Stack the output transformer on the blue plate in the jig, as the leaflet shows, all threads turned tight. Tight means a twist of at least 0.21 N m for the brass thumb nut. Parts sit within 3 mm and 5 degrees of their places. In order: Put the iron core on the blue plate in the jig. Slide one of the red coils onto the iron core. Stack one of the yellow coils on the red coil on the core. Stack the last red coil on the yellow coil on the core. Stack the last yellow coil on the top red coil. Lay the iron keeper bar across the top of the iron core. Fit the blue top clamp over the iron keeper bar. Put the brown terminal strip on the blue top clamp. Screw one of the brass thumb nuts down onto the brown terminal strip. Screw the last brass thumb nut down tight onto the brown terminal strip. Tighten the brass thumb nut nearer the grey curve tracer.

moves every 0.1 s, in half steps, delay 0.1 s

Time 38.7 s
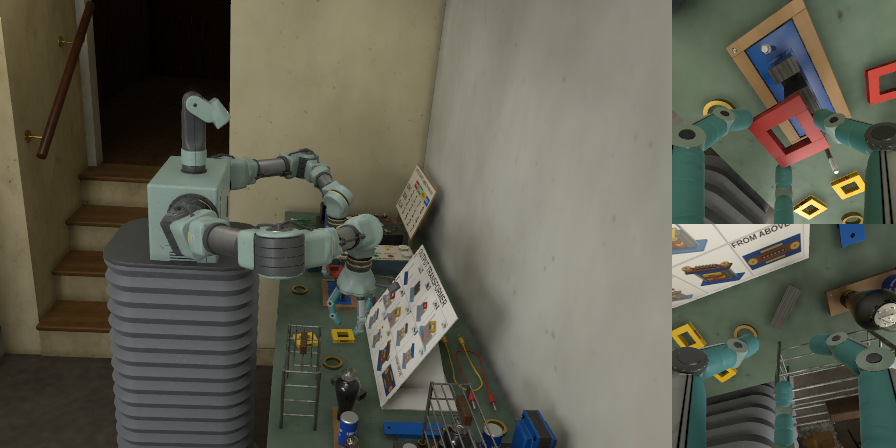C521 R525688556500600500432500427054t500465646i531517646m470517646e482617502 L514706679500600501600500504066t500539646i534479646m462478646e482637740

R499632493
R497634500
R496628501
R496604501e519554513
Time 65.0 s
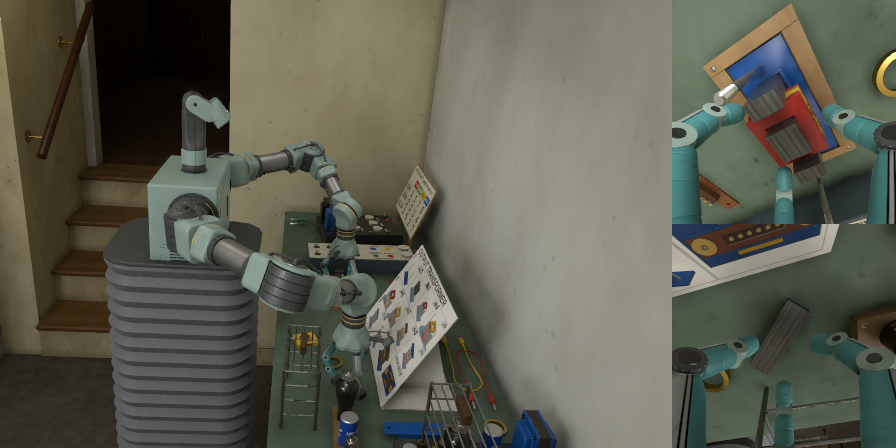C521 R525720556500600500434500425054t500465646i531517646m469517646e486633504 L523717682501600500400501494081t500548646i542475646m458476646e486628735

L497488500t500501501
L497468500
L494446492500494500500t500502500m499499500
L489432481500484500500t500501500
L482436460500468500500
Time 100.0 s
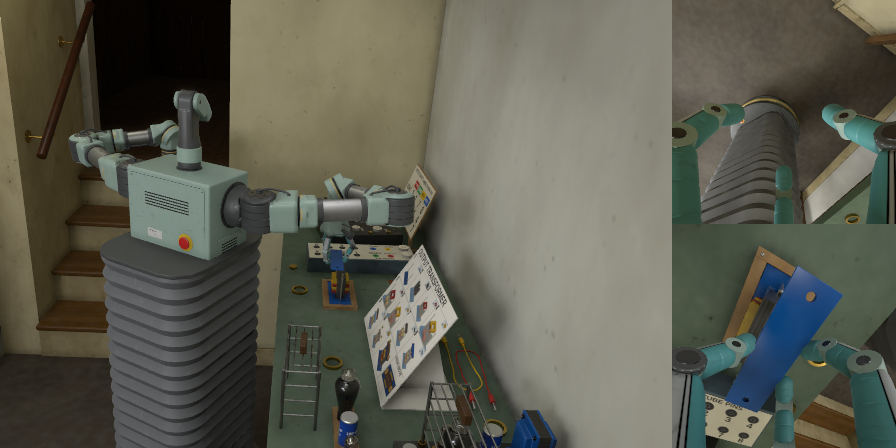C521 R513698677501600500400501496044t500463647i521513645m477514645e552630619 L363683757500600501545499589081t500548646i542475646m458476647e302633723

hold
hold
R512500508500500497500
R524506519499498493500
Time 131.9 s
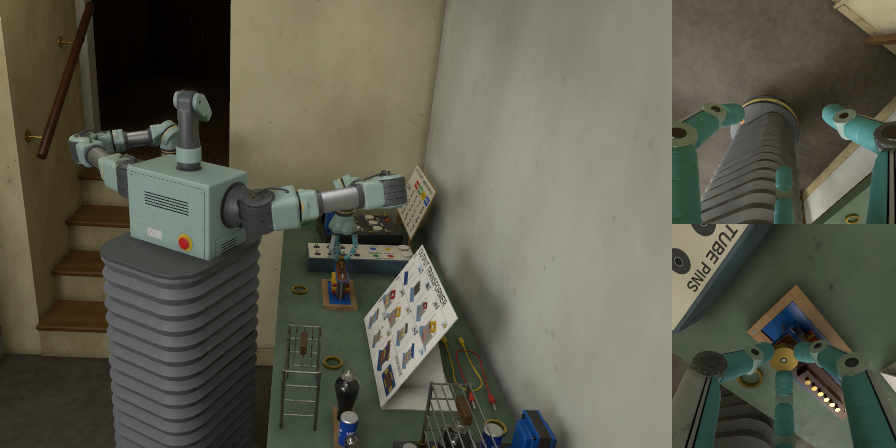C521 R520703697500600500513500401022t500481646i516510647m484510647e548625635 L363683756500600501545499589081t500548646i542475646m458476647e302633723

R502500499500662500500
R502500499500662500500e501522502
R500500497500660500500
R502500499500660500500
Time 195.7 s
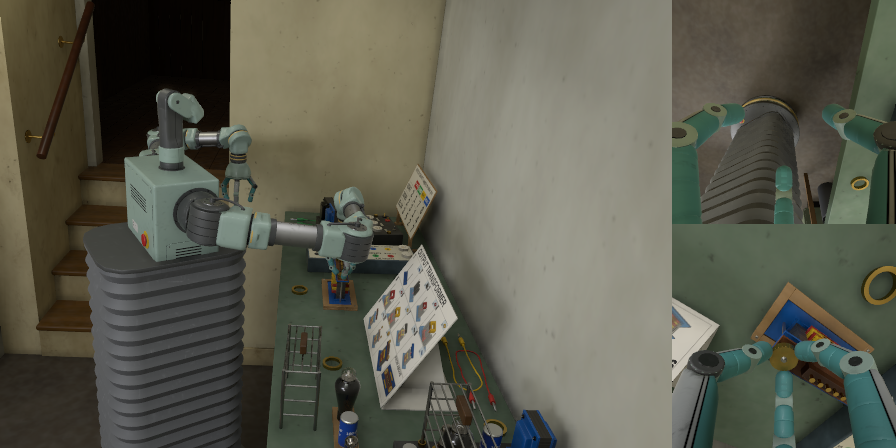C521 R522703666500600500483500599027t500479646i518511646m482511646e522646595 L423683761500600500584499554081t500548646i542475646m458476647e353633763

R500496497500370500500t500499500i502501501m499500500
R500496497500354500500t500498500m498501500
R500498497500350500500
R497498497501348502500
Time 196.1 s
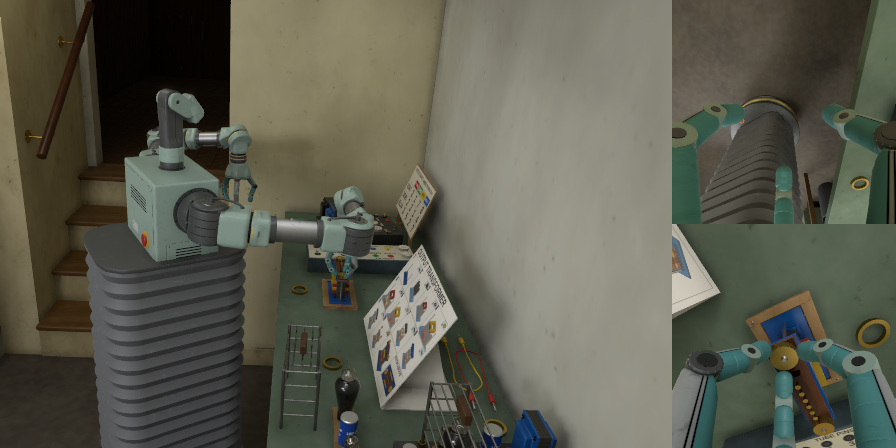C521 R522702666500600500423500564030t500477646i519512646m480511646e523640595 L423683761500600500584499554081t500548646i542475646m458476647e353633762

R497498497501348502500i501500500
R497498497501348502500m499501501
R500496497500350500500
R500496497502350499500
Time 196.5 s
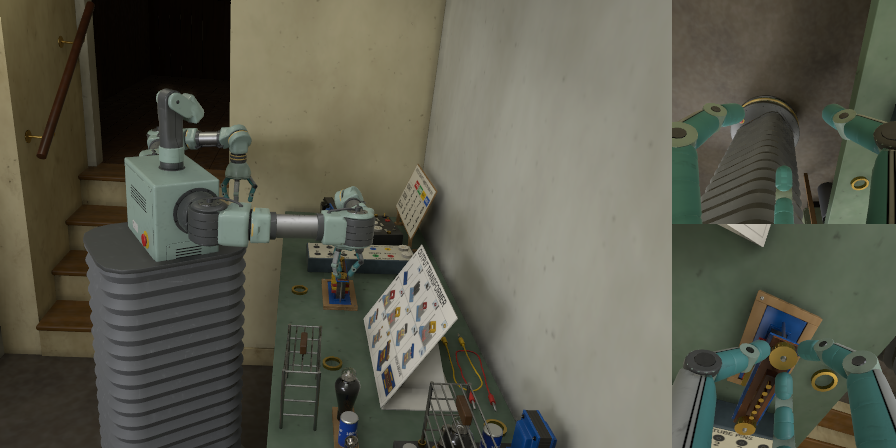C521 R522702666500600500401500483031t500477646i520512646m479512646e523635595 L423683761500600500584499554081t500548646i542475646m458476647e353633762

R500496497500350500500
R499498496500348500500
R499498496500348500500
R497498497501348502500
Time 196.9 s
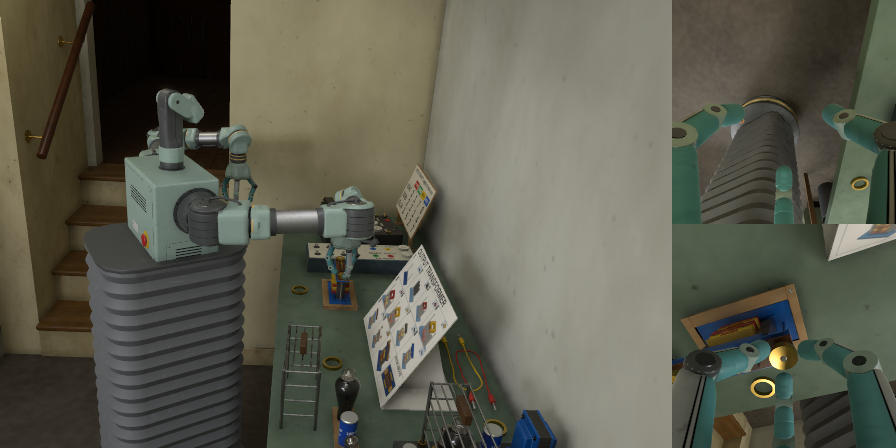C521 R522702666500600500439500420032t500477646i520512646m479512647e523631596 L423683761500600500584499554081t500548646i542475646m458476647e353633762

R499496498501348502500
R499496498500348500500
R500498497500348500500
R499498496500348500500
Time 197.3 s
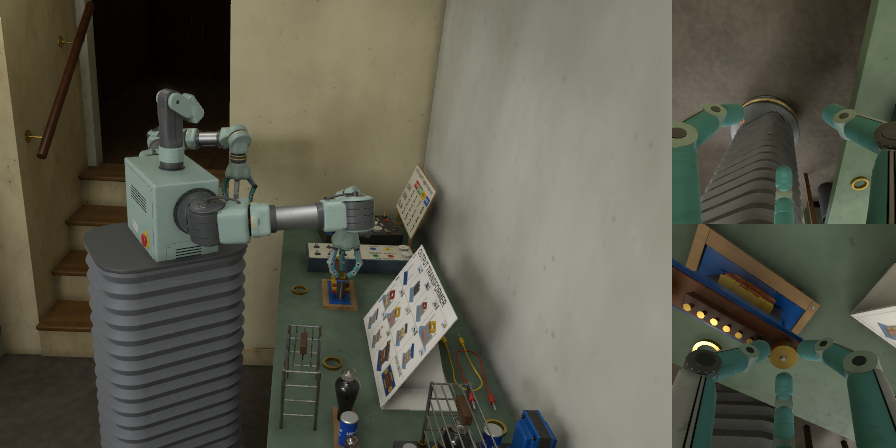C521 R522702666500600500532500405032t500477646i520512646m479512647e522626597 L423683761500600500584499554081t500548646i542475646m458476647e353633762

R499498496501348502500
R500496497501348502500
R500498497500350500500
R499498498500350500500
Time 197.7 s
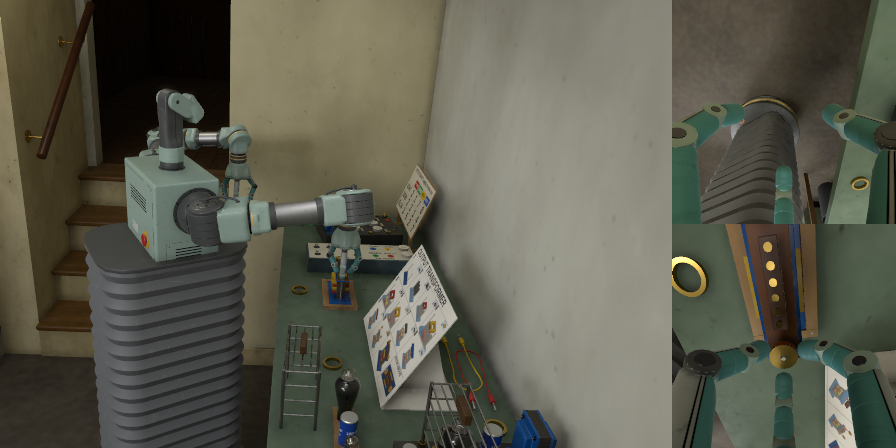C521 R522702665499600500593500463032t500477646i520512646m479512647e522622598 L423683761500600500584499554081t500548646i542475646m458476647e353633763

R497498497500348500500
R497498497501348502500
R499498496500348500500
R500496497500356500500
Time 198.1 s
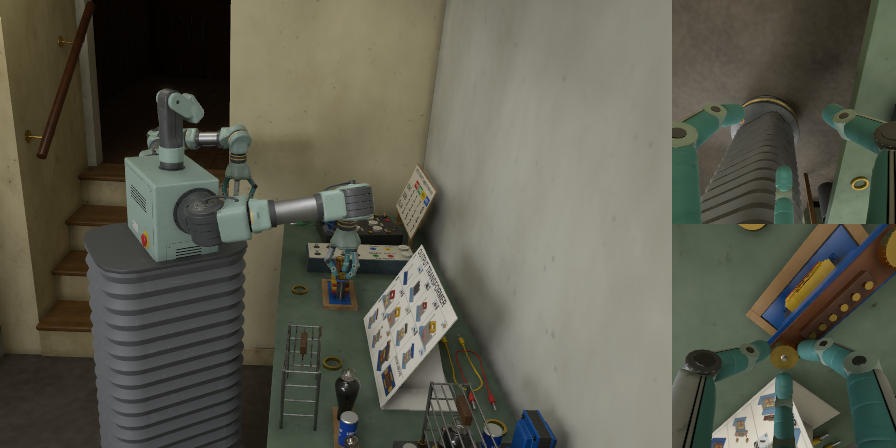C521 R522702666500600500589500546031t500477646i520512646m479512647e521620599 L423683761500600500584499554081t500548646i542475646m458476647e353633763

R497498497500396500500
R499498498
R500498497500480500500
hold
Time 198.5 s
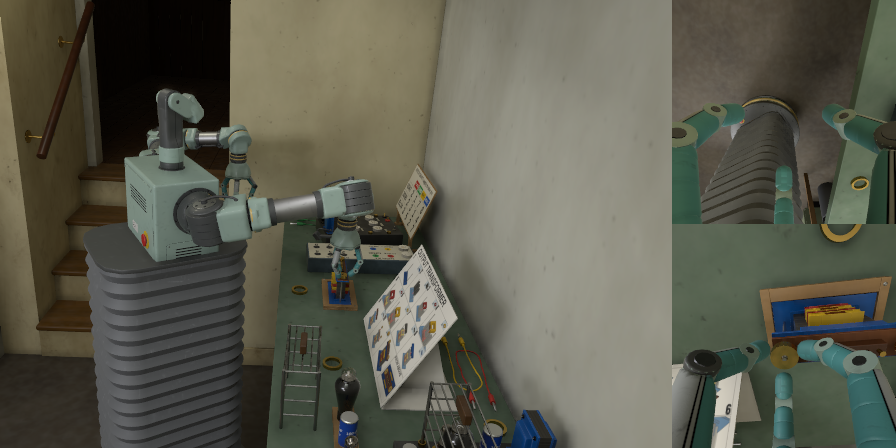C521 R522702666500600500551500586031t500477646i520512646m479512647e521618599 L423683761500600500584499554081t500548646i542475646m458476647e353633762

hold
hold
R497502497t500504501i497498501m505497500
R497506497500508500500
R497506497500550500500t500505500i496498500m505497500
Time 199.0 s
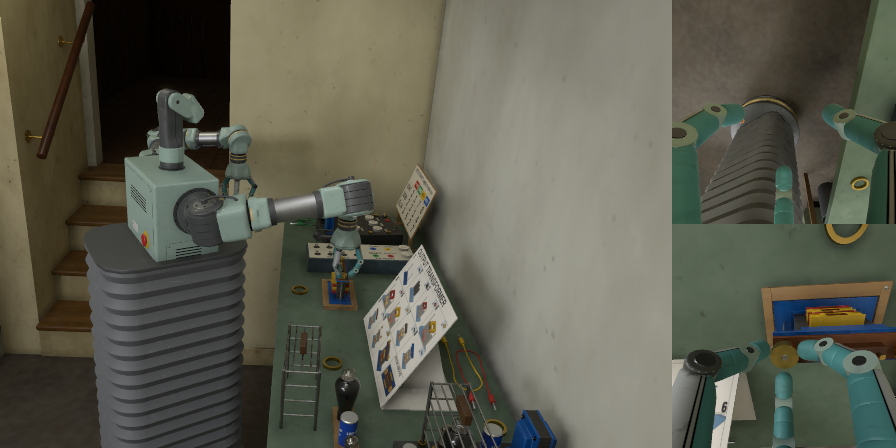C521 R522702666500600499550500587028t500478647i519511647m481511647e521619600 L423683761500600500584499554081t500548646i542475646m458476647e353633763

R500504497500598500500t500504500i499500500
R500502497500634500500t500504498i495497498m505497498
R500500497502650499500t500507497i490495496m509494495
R500500497502654499500t500509495i486497494m512492493
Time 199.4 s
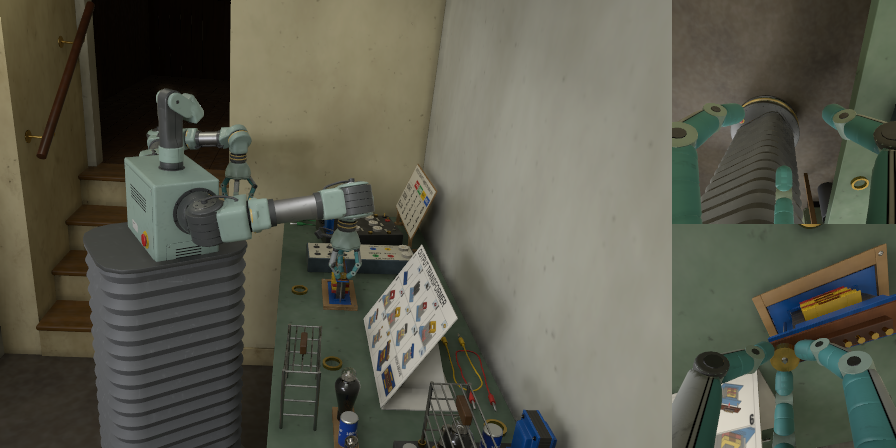C521 R522703666500600499586501550023t500481647i519506646m483511648e521621599 L423683761500600500584499554081t500548646i542475646m458476647e353633763

R500502497500656500500i487502495m511490493
R500500497500656500500i487499495m510491494
R499498496500656500500
R499498496500654500500
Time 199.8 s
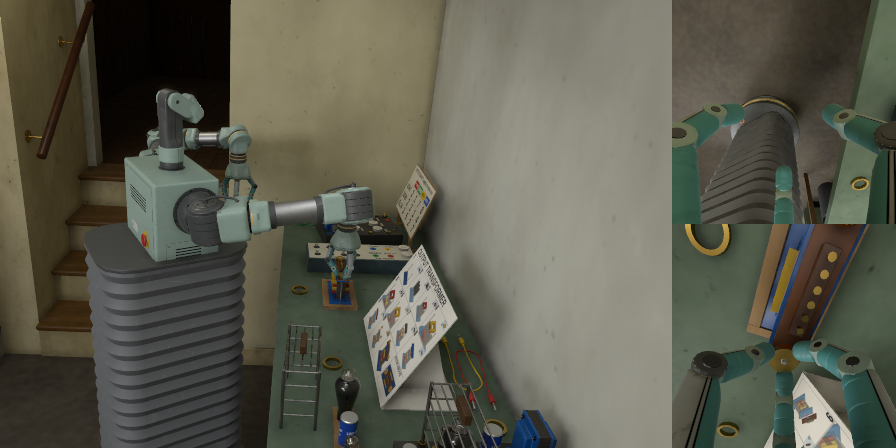C521 R522703666500600500594500465022t500481646i517508646m483510647e522624598 L423683761500600500584500554081t500548646i542475646m458476647e353633763

R499498496500654500500
R499498496500654500500e503530495
R499498496500656500500
R499498496500656500500
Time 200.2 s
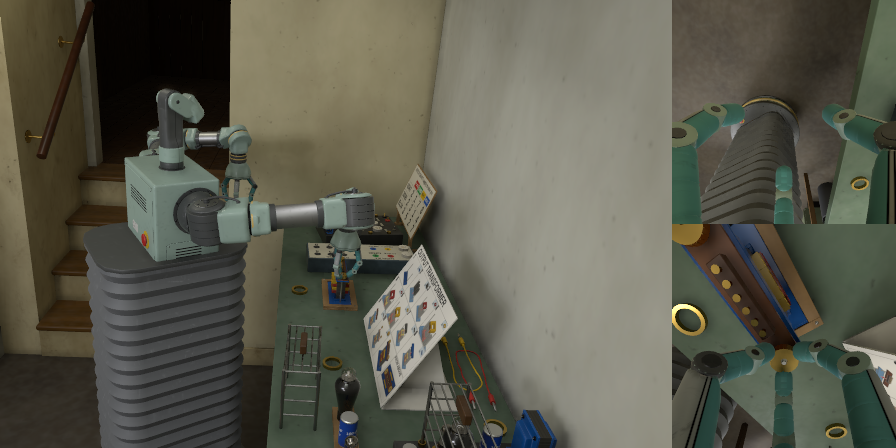C521 R522703666499600500543500410022t500481646i517509646m483510647e522626597 L423683761500600500584499554081t500548646i542475646m458476647e353633763

R499498496500656500500
R499498496500654500500
R497498497500654500500t500508497i488499496
R497498497500654500500
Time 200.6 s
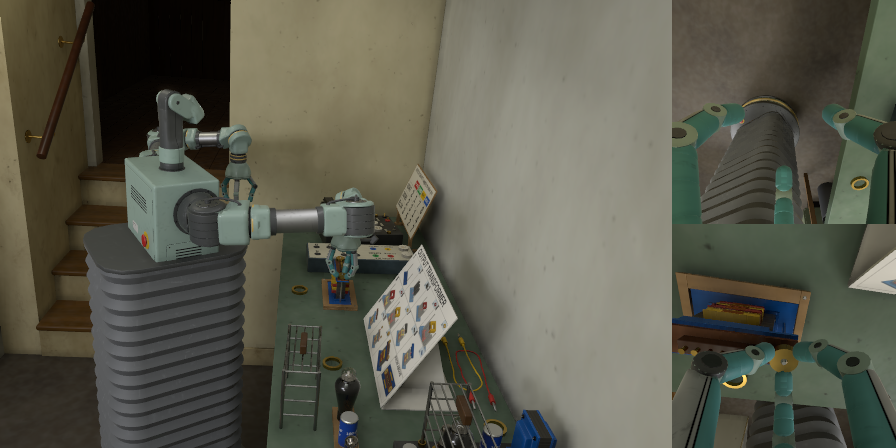C521 R522703666499600500448500414022t500481646i516509646m483510647e523632595 L423683761500600500584499554081t500548646i542475646m458476647e353633763

R497498497500656500500
R497498497500656500500
R499498498500656500500
R499498498500654500500
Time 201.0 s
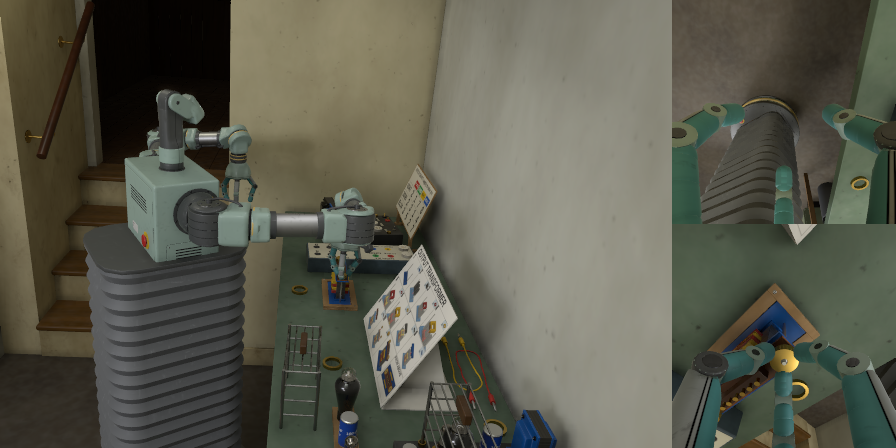C521 R522703665500600501401500486022t500482646i516510646m482509647e523637595 L423683761500600500584499554081t500548646i542475646m458476647e353633762

R499498498500654500500
R500498497500654500500
R500500497500656500500
R500500497498656501500
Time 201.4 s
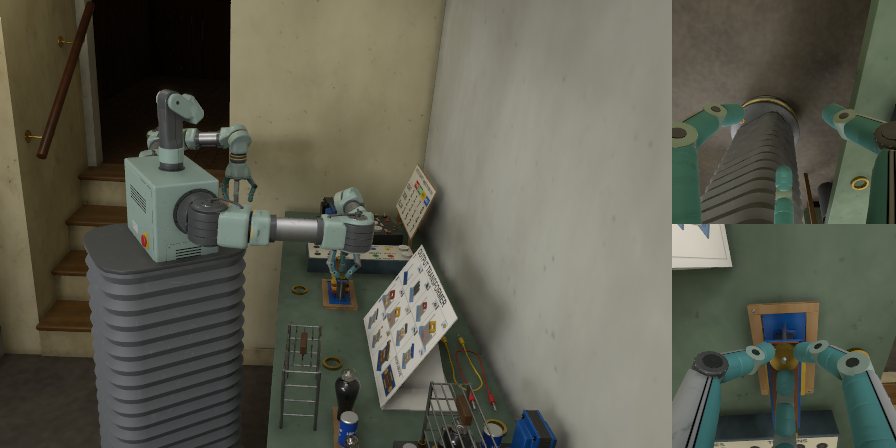C521 R522703665500600501426500567022t500482646i516510646m483510646e523642595 L423683761500600500584499554081t500548646i542475646m458476647e353633762

R500500497500648500500i489496495m511491494e494546508
R500500497500606500500
R500500497500558500500
hold
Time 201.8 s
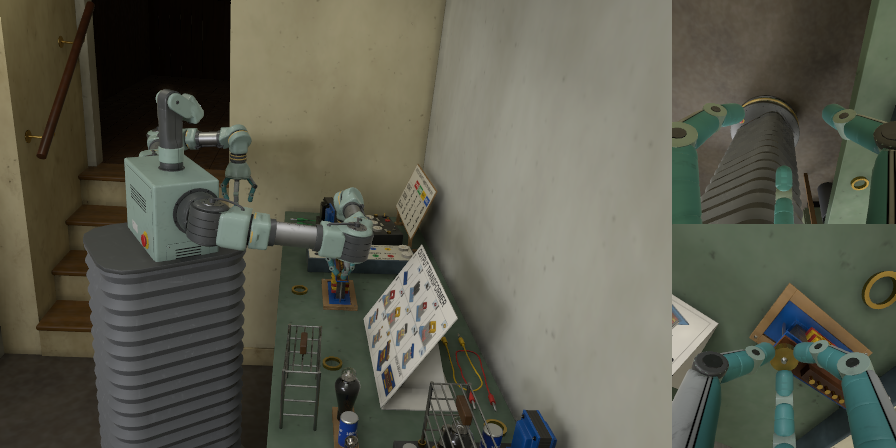C521 R522703666500600500492500600022t500482646i516510646m484510646e522648595 L423683761500600500584499554081t500548646i542475646m458476647e353633763

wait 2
Rt500506498i492498497m508493496
Rt500502499i497499499m503497499
Rt500499500i501500500m499500500
Rt500498500i502501500m498501500
Rt500497500i502502500m497501500
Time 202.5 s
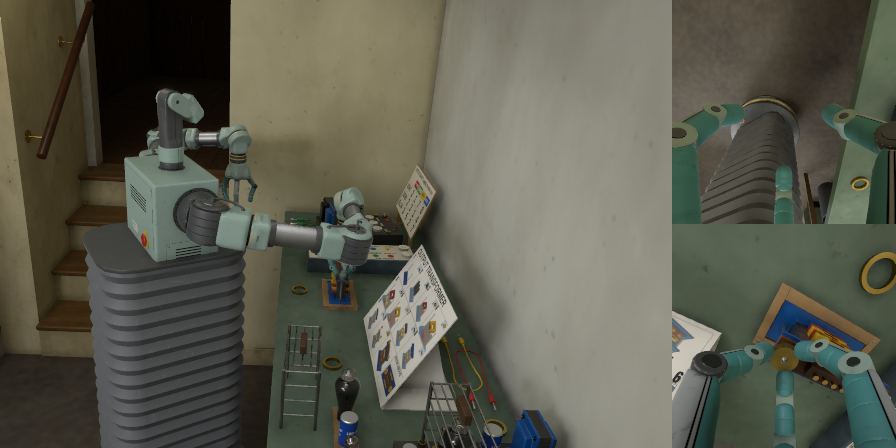C521 R522703666500600500497500600025t500480647i518510647m483511647e522648595 L423683761500600500584499554081t500548646i542475646m458476647e353633763

Rt500496500i503503500m496502500
Rt500496500i503503500
hold
Ri502501500
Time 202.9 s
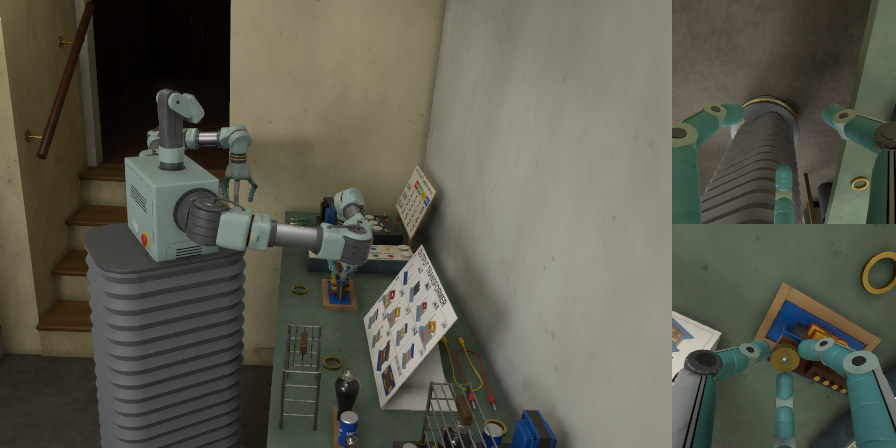C521 R522703666500600500496500600034t500475647i522513647m479513647e522648595 L423683761500600500584499554081t500548646i542475646m458476647e353633763

Rt500499500i501500500m499500500
hold
R499492498
R497486500500492500500
R496486498500452500500
R497490497500404500500
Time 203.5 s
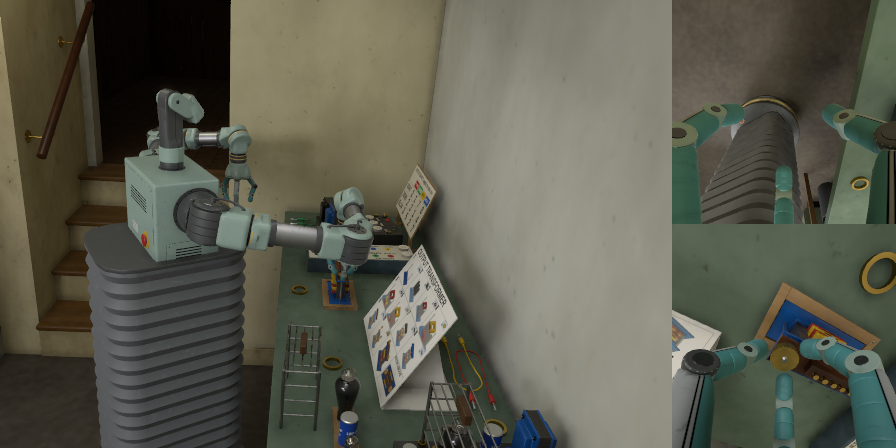C521 R522702666500600500494500600035t500475647i522513647m478513647e522647595 L423683761500600500584499554081t500548646i542475646m458476647e353633762

R499496496500366500500
R500498497500350500500
R500498497500346500500
R500498497500346500500
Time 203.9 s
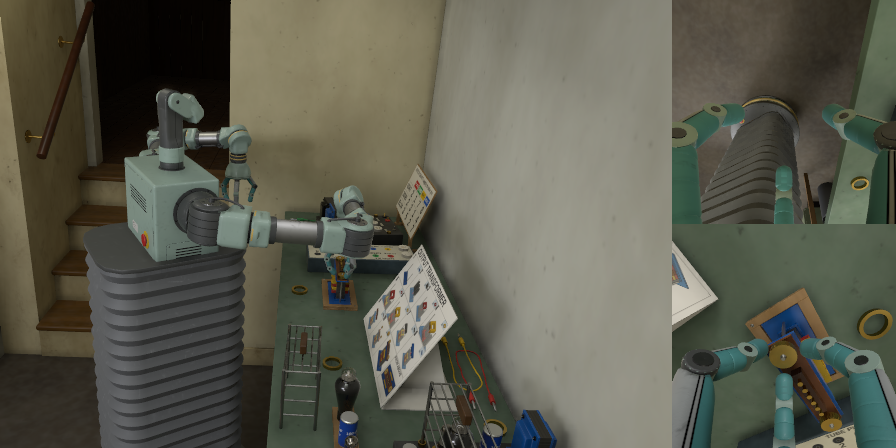C521 R522702666500600500430500571035t500475647i522513647m478513647e523641595 L423683761500600500584499554081t500548646i542475646m458476647e353633762

R497498497501346502500
R497498497501346502500
R497496497501346502500
R500496497502346499500
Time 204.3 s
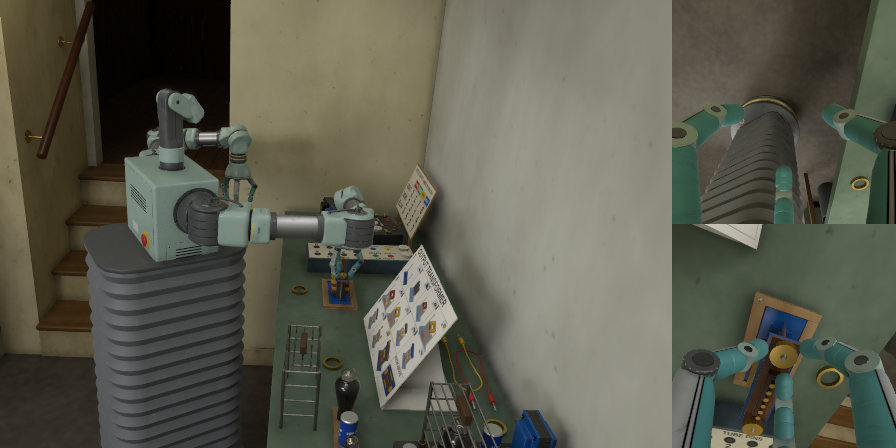C521 R521702666500600500400500491035t500474647i522513647m478513647e523635595 L423683761500600500584499554081t500548646i542475646m458476647e353633762

R500498497502346499500
R500498497500346500500
R497498497500346500500
R497496497500346500500
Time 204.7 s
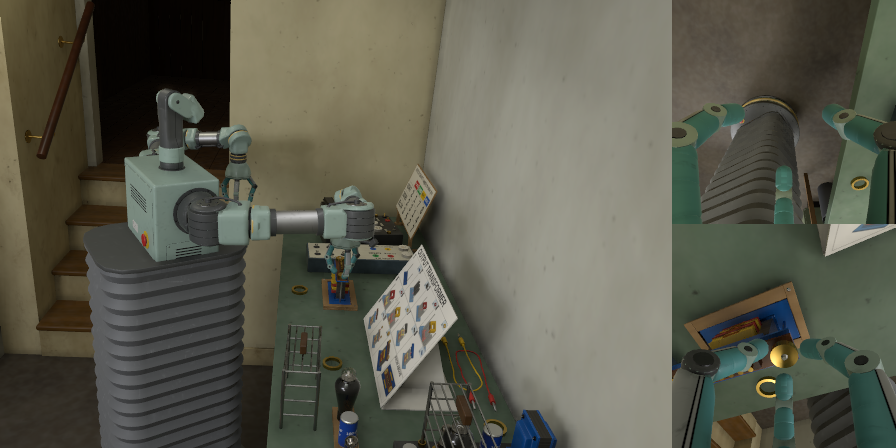C521 R522702666500600500443500418035t500474647i522513647m478513647e523630596 L423683761500600500584499554081t500548646i542475646m458476647e353633762

R497498497500344500500
R499498498500344500500
R500498497500344500500
R500498497501354502500
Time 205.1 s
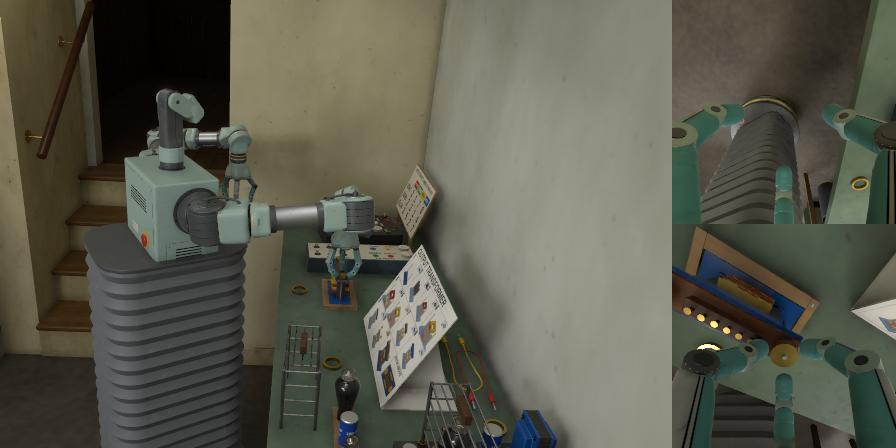C521 R521702666500600500527500404035t500475646i522513647m478513647e522626597 L423683761500600500584499554081t500548646i542475646m458476647e353633762

R499506496501394502500
R499514496t500504500i496498500m504498500
R500514497t500505500i495497500m504497500
Rt500505500m505497500
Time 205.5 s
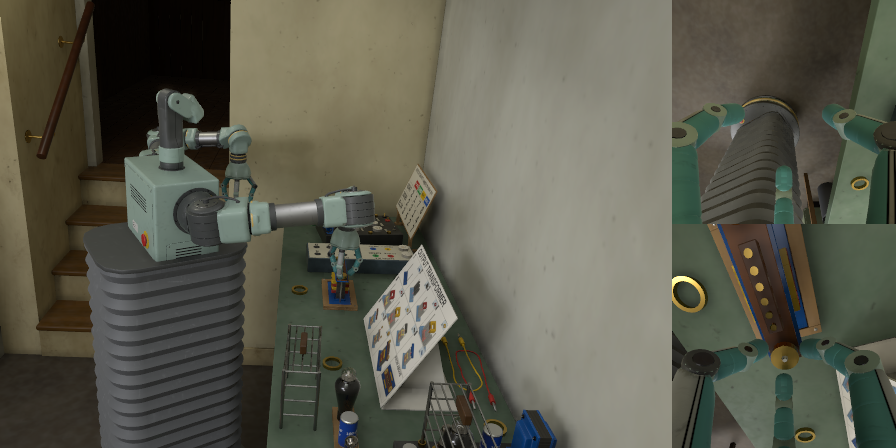C521 R521703666499600500574500433034t500475647i522513647m479512647e522625597 L423683761500600500584499554081t500548646i542475646m458476647e353633763

Rt500505500i495497500m505497500
Rt500501500i497498500m502499500
Rt500509496i488493494m511494494
Rt500518491i478487486m522487486
Rt500524486i470483477m530483478
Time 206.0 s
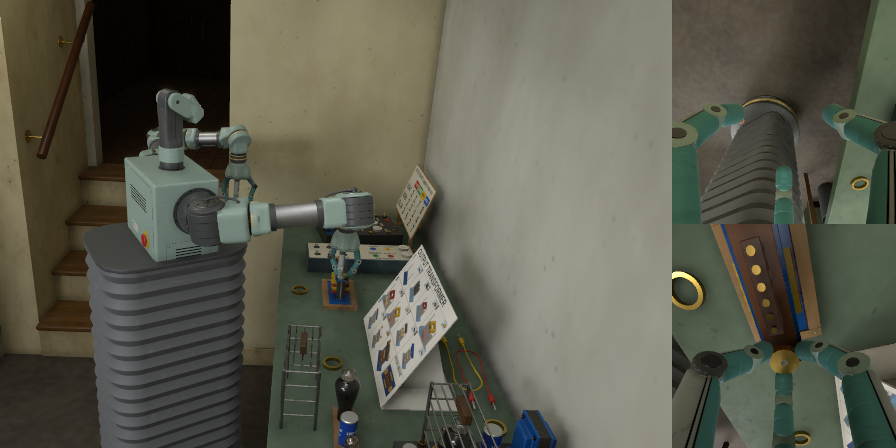C521 R522704666499600500575500434023t500481646i517510647m483509647e522626598 L423683761500600500584499554081t500548646i542475646m458476647e353633763

R497498497500506500500i471483479m529484480
R497496497500538500500i472483480
R497496497500576500500i473483480
R499496496500608500500t500522488
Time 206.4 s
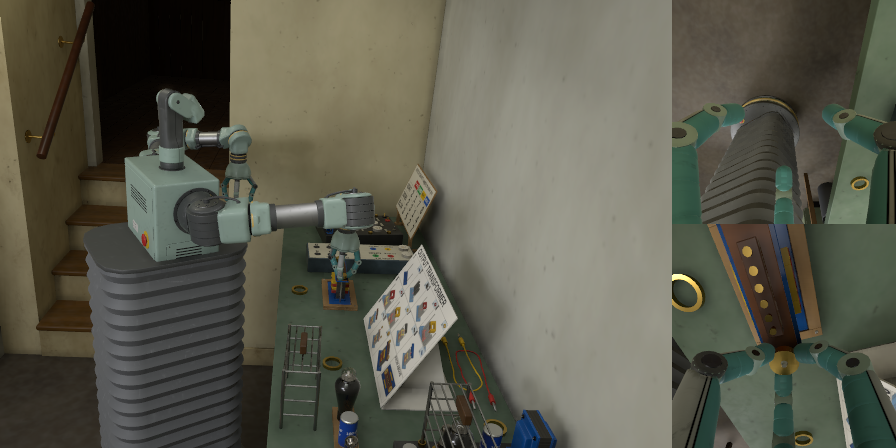C521 R522704666499600500568500427021t500482645i516509646m484510646e522626597 L423683761500600500584500554081t500548646i542475646m458476647e353633762

R499496496500620500500t500516492i477488486m521486486
R500496497499624498500t500515493i478491488m517486489
R500496497499620498500i477492487
R500496497500600500500m517485488
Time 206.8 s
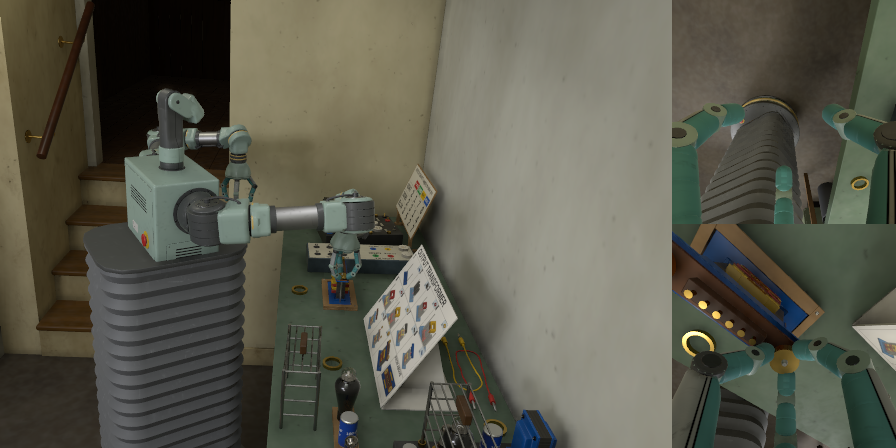C521 R521704666499600500508500400021t500482646i518507646m486511646e523629597 L423683761500600500584499554081t500548646i542475646m458476647e353633762

R500496497502574499500
R499496496502554499500t500517491i475492486m518484487
R497496497500546500500m518483487
R497496497500544500500t500519490i472491484m520482485
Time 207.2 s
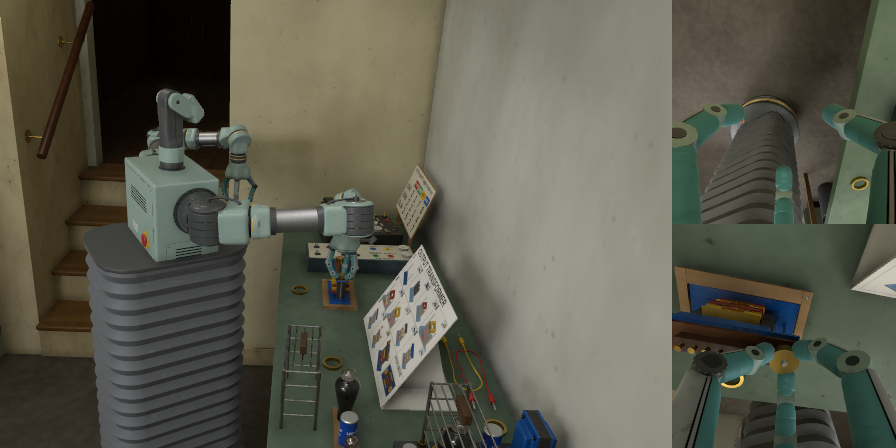C521 R522704666500600500466500406021t500481646i518507646m486511646e523631596 L423683761500600500584499554081t500548646i542475646m458476647e353633762

R500496497500542500500t500521488i470490481m523480482
R499496496500530500500t500523487i468489479m524479480
hold
Rt500522488i468490480
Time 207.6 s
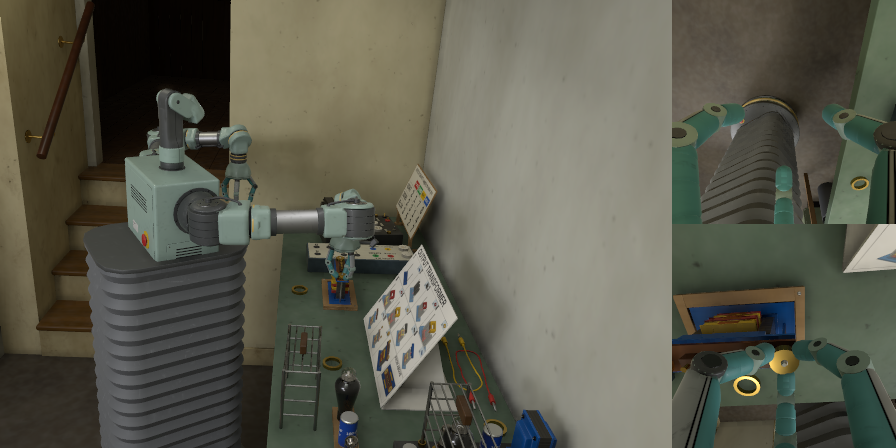C521 R522704666500600500447500415021t500482646i517507646m486511646e523632596 L423683761500600500584499554081t500548646i542475646m458476647e353633762

hold
Rm523478481
hold
R497496497500506500500
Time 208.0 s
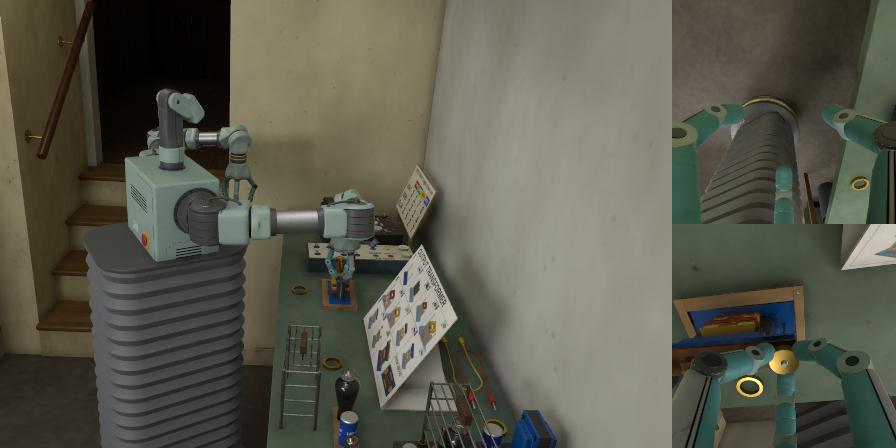C521 R522704666500600500446500416021t500482646i517507646m485510646e523632596 L423683761500600500584499554081t500548646i542475646m458476647e353633762

R497496497500518500500
R499496498500530500500
R497496497500536500500i468491480m523478480
R499496496500538500500
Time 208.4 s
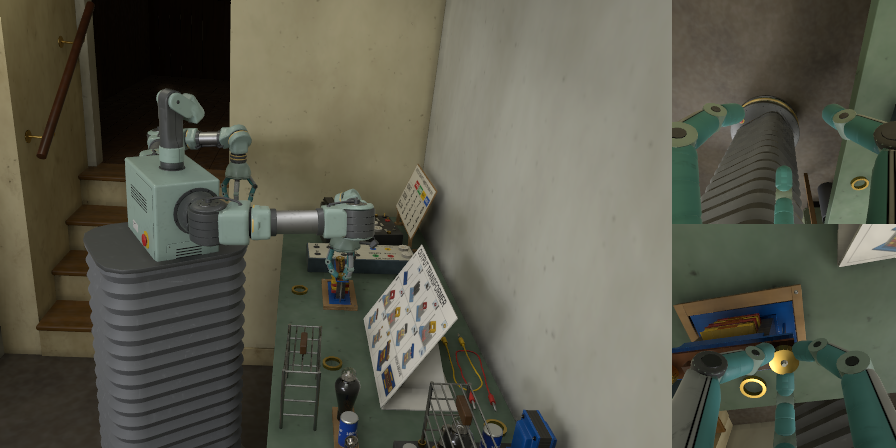C521 R522704666500600500438500422021t500482646i517508646m485510646e523633596 L423683761500600500584499554081t500548646i542475646m458476647e353633762

R499496496500538500500
R499496496500538500500
R497496497500538500500
R497496497500530500500
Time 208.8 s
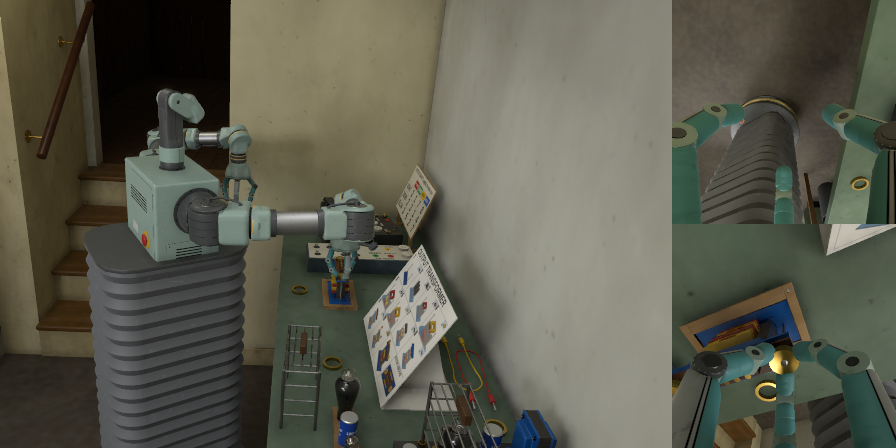C521 R522704666500600500423500436021t500482646i517508646m485510646e523634596 L423683761500600500584499554081t500548646i542475646m458476647e353633762

R497496497500520500500t501522487i468491480m523477480
hold
hold
hold
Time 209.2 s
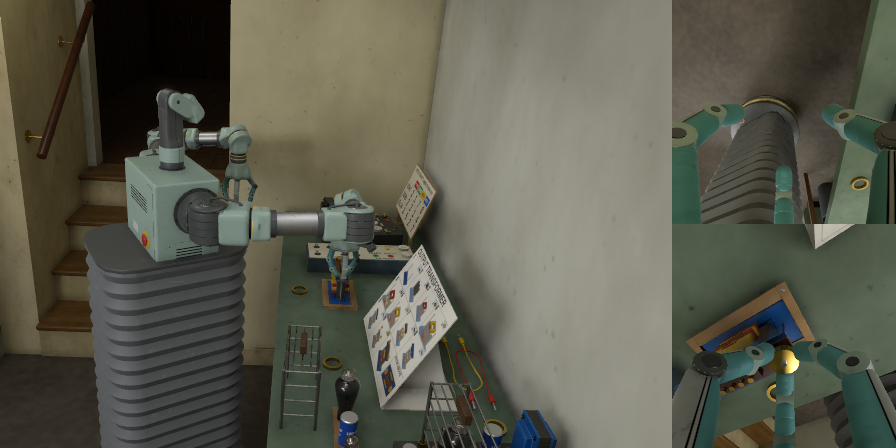C521 R522705666500600500416500445021t500482646i517508646m485510646e523634596 L423683761500600500584499554081t500548646i542475646m458476647e353633762

Rt501517491i476490486m520485486
Rt500506497i491498496m506493496
Rt500499500i500501500m499500500
Rt500498500i501502500m498501500
Rt500498500i502502500m497501500
R500498497t500497500i502502500m496502500
Ri502502500
Ri502502500m497501500
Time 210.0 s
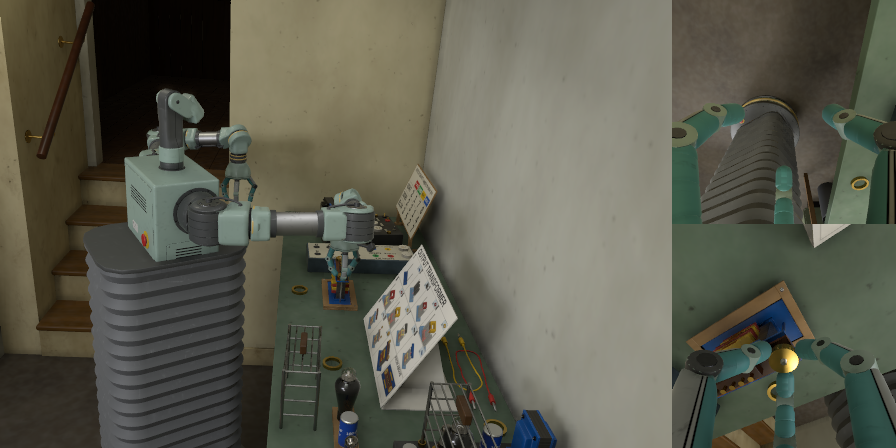C521 R521704666500600500416500445028t500478646i520510646m482512646e523634596 L423683761500600500584499554081t500548646i542475646m458476647e353633762

Rt500499500i502502500m498501500
Rt500499500i501502500m498500500
R500494497t500498500
R499480498
R500462500500502500500i501501500m498500500
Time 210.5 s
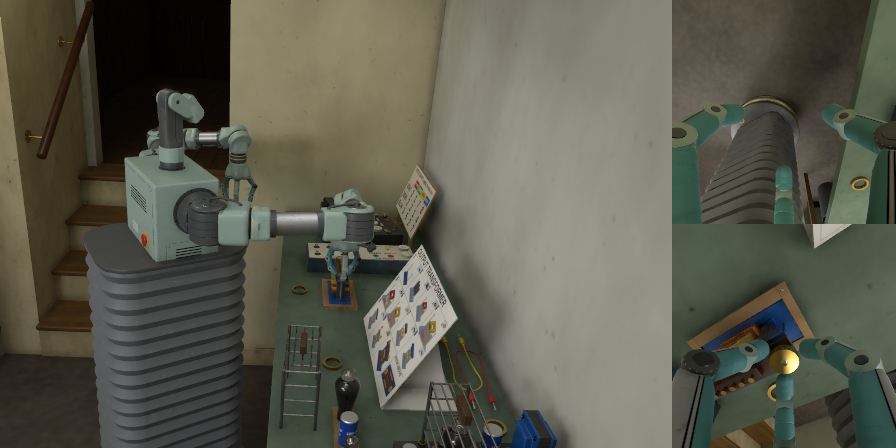C521 R522704666500600500416500446034t500475646i522512646m479513646e523634596 L423683761500600500584499554081t500548646i542475646m458476647e353633762

R497452513500508500500
R496454527500516500500
R495466554500528500500
R494478578500540500500
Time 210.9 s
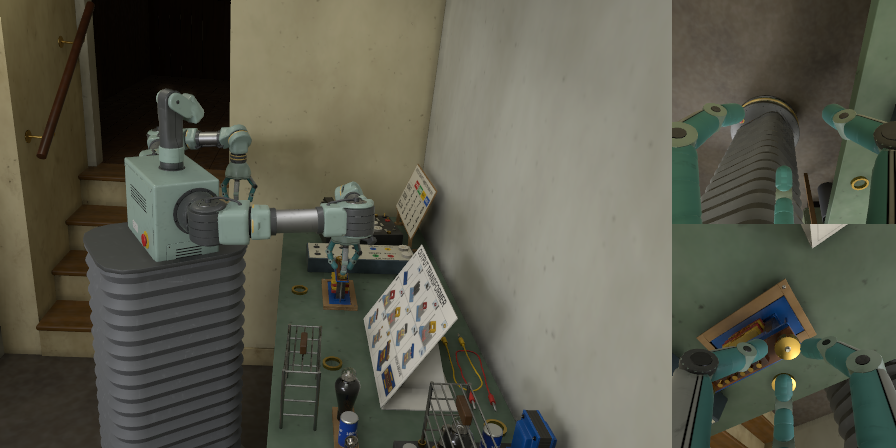C521 R521698668500600500414500449037t500474646i523513646m477513646e523630597 L423683761500600500584499554081t500548646i542475646m458476647e353633763

R494488599500552500500
R493494610502558499500
R492500606502556499500
R493504592502548499500
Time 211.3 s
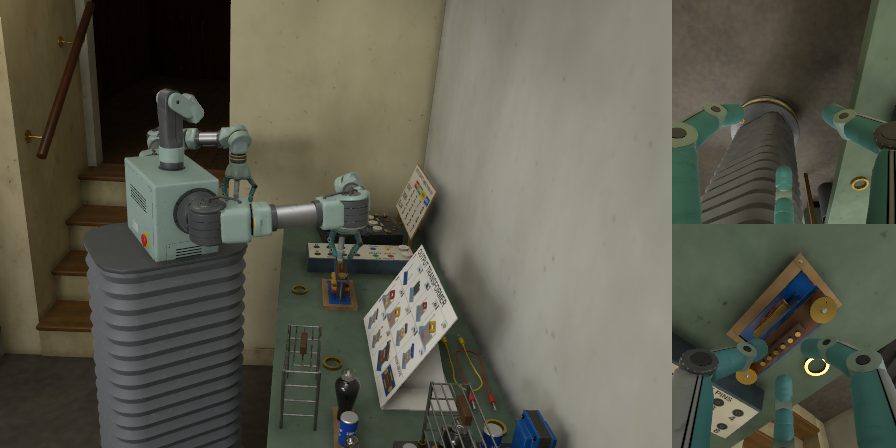C521 R521696685500600500403500477037t500474646i523513646m477513646e517631617 L423683761500600500584500554081t500548646i542475646m458476647e353633763

R495512566502536499500
R498516541502524499500
R498514520
hold
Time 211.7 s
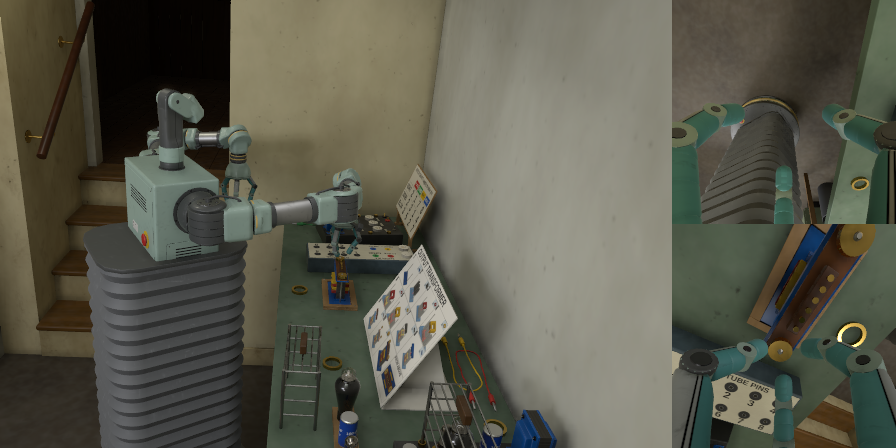C521 R520698697500600500400500497037t500474646i523513646m477513646e513634626 L423683761500600500584499554081t500548646i542475646m458476647e353633763

hold
R497498497500500500500
hold
hold
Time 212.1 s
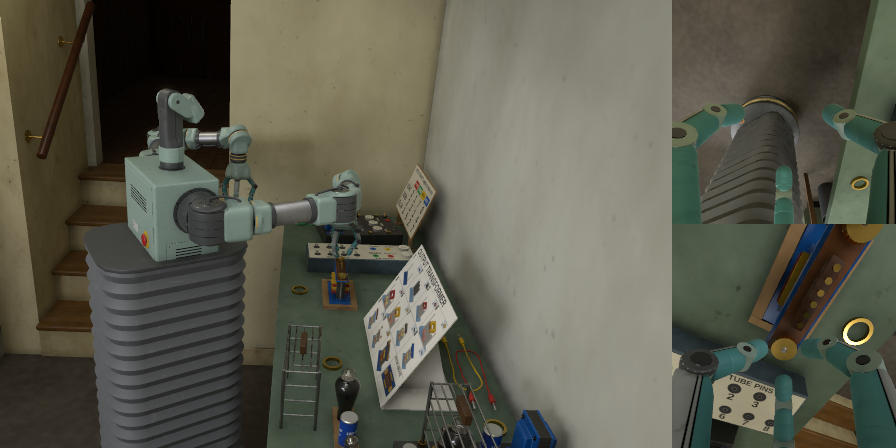C521 R520699697500600500400500498037t500474646i523513646m477513646e513634626 L423683761500600500584499554081t500548646i542475646m458476647e353633763

R499510496
R499522496
R499530496
R500528497
